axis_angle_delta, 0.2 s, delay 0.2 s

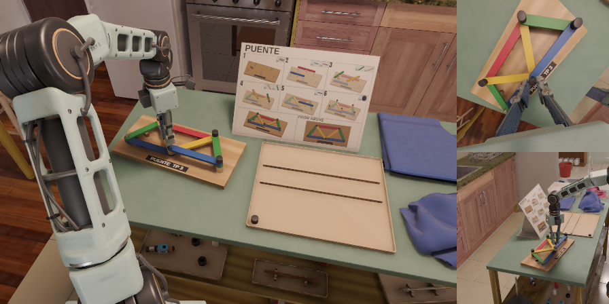R 551 25 107, 0 0 -100, -87 -50 0, 18. Base. Camera -128 -148 748, 69 0 -72, 0 -100 0

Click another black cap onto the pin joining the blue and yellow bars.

position: 0.0 0.0 -0.3; rotation: 0.47 -0.04 0.88 0.1; gripper: 0.0
base: 0.0 0.0 0.0
